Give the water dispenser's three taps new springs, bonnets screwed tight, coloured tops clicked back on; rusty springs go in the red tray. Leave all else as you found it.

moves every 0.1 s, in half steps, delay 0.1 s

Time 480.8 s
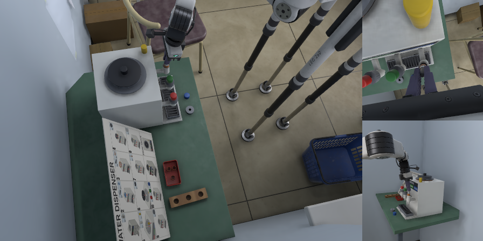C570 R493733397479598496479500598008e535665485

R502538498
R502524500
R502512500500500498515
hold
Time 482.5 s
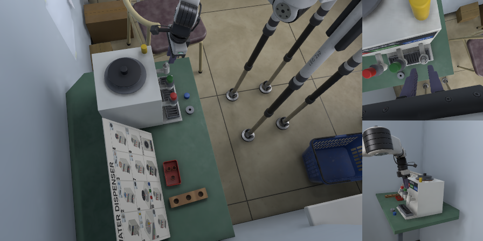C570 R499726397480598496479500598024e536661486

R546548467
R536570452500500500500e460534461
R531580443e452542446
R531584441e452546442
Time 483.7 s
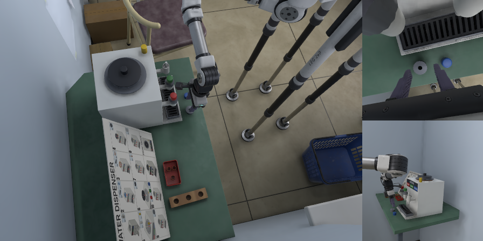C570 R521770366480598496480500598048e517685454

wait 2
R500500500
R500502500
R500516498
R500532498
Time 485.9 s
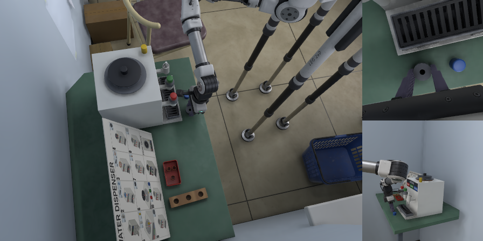C570 R521780365480598496479500598035e516690452

R495432511e503460523
R489414523e508452537
R484408536
R478410548
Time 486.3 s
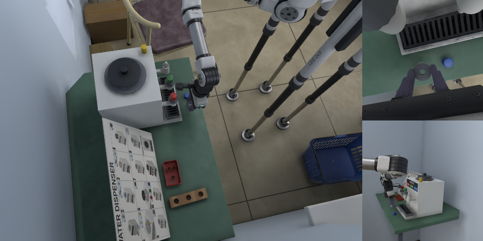C570 R519764368480598496479500598035e518680459

R476414554
R476414556
R476416556
R474416555e543456563
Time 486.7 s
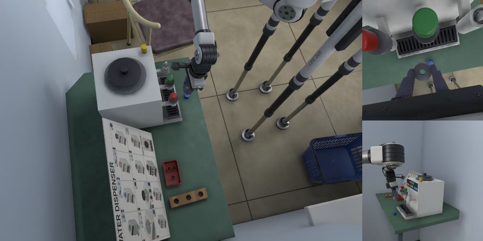C570 R515748378480598495479500598035e524670470

R463422556e544468559
R451430555
R434448549
R427468540
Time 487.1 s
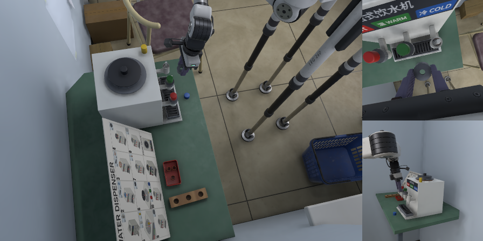C570 R507731390480598495479500598035e533663482

R436484529
R454494517
R475498507
hold
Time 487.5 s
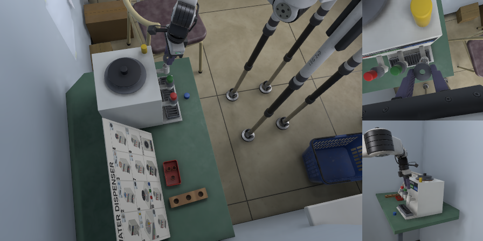C570 R495726396480598496479500598035e535662485

hold
hold
R500514500
R500526500
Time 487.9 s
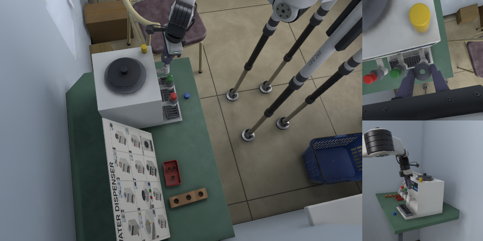C570 R493727397479598496479500598035e535663485

R500532500
R500532500
R502534500
R502534498
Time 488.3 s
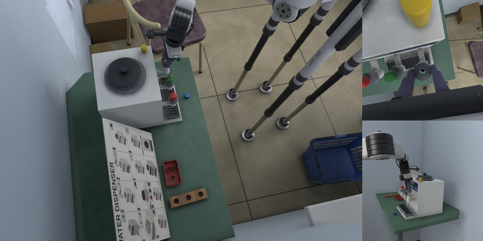C570 R493733397480598496480500598035e535665485

R500532500
R500528500
R500520500
R500510500500500500512
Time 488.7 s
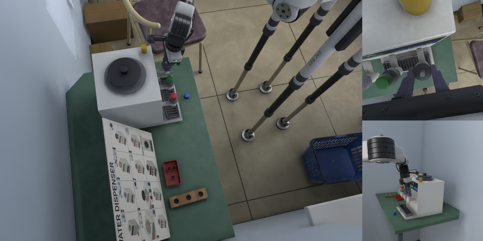C570 R494740397479598496480500598035e534669485

hold
hold
hold
hold
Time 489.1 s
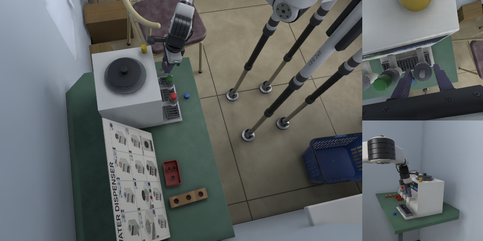C570 R494740397480598496479500598047e533669485

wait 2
R498498500502494500500
R498498500508464501500
R500498500514430502500
R500500500518414504500
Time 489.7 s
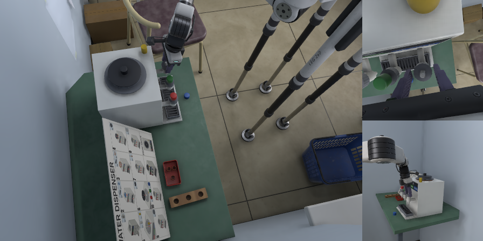C570 R493740397480598496463496593047e533668484

R500500500516418504500
R500500500510448501500
R500500500504480500500
hold
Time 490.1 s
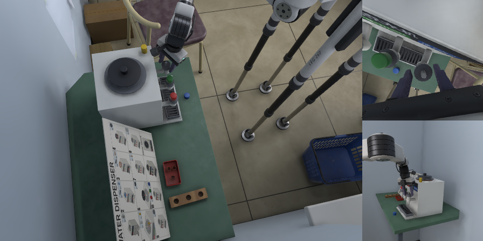C570 R493740397480598496425487565047e534666484

R500500500500500500482
hold
hold
hold
hold
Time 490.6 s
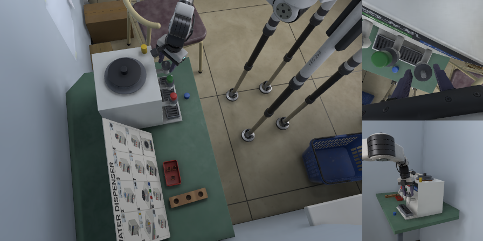C570 R493740397480598496425487564038e534666484

hold
R500500498498508500500
R500500498490546499500e498512500
R500500498482586496490
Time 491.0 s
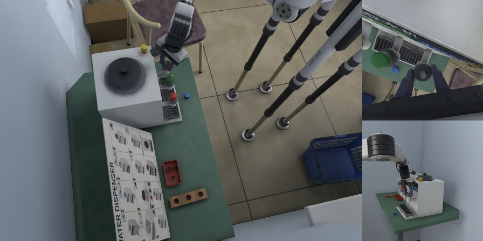C570 R493740397479598496434489574037e534667484

R500500498478606496500
R500502500476612495500
R500502498474612495500
R500502498474612495500e501526508
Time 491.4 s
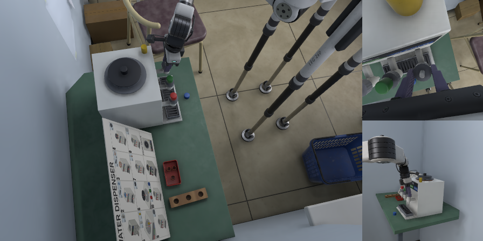C570 R493740397480598497507504600036e533669484

R500500498474612497500
R500500498472612499500
R500502498472612499500
R500502498472612497500
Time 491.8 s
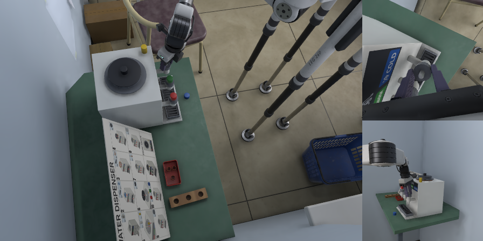C570 R493740397480598497577517561037e533673485

R500504498474610499500
R500504498476610499500
R500504498476612499500e503530508
R500504498476612499500
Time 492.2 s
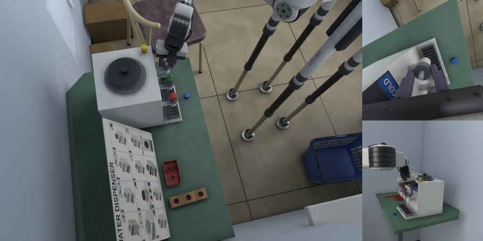C570 R493740397481598497598519493037e533675485

R500504498476612497500
R500504498476612495500
R500506498474612495500
R500506498474610495500
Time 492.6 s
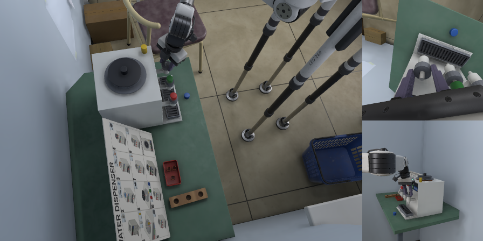C570 R493740397479598496561510421036e533680486

R500506498476610495500e500532500
R500504498476612495500
R500502498474612495500
R500502498472612495500
